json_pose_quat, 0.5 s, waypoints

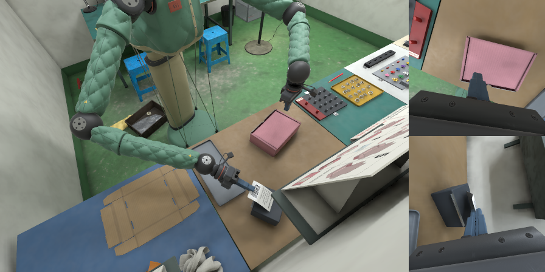R 887 -403 134, 93 27 -26, 25 7 97, 0. L 786 35 165, 3 0 -100, -5 -100 -1, 0. Base. Camera 990 -685 905, -45 37 -81, 73 68 -9
{"right": {"position": [0.887, -0.403, 0.134], "rotation": [0.366, 0.476, 0.635, 0.487], "gripper": 0.000}, "left": {"position": [0.786, 0.035, 0.165], "rotation": [0.002, -1.000, 0.024, -0.015], "gripper": 0.000}, "base": [0.000, 0.000, 0.000]}

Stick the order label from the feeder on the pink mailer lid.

{"right": {"position": [0.887, -0.403, 0.153], "rotation": [0.365, 0.476, 0.635, 0.487]}}
